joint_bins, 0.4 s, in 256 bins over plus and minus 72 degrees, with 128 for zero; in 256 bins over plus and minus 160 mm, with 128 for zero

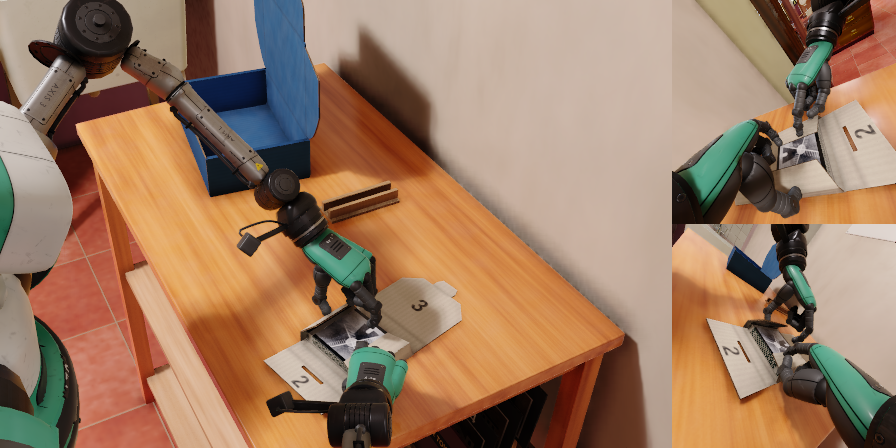R joints 85 39 -99 103 68 -18 10, 502 53 5, 16 33 -93, 42 83 36, 0, tips 33 78 94, 27 109 121, 5 40 64, -10 38 59, -22 37 54. L joints -39 134 20 111 -3 8 106, 515 171 37, 11 -13 -98, -65 74 -18, 44, tips 15 -5 118, 15 -85 118, 6 -44 74, -10 -40 66, -22 -39 60. Torso joints 234. Camera 238 -678 924, 22 75 -62, 96 -28 0

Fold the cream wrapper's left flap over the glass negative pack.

128 128 128 127 129 128 127 0 128 128 128 129 129 128 128 128 128 128 128 128 128 128 128 119 130 135 119 127 136 124 80 128 127 127 128 128 128 128 128 128 128 128 128 128 128 128 128
